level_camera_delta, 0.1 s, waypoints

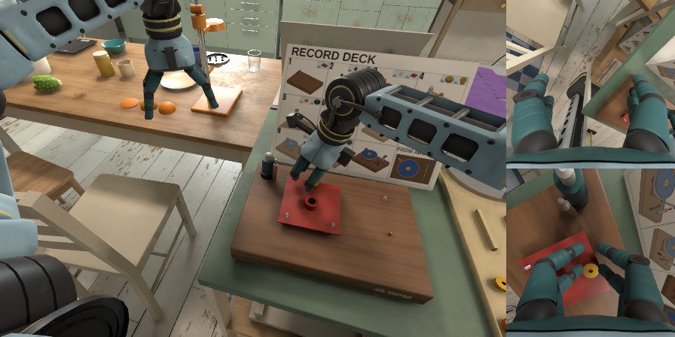R 120 409 372, -16 98 13, 62 -1 79, 16, tips 19 -16 131, 19 16 131, -19 18 132, -19 -19 131. L -150 278 459, -1 100 0, 95 1 32, 112, tips 19 66 131, 19 -66 131, -19 -66 131, -19 66 131. Base. Camera 493, 0 72 70, 100 0 0

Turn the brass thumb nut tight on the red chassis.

R500500500500502500485t500507497i500488495m500484494r500515494 L500500500500501499500i500500500 B500501500
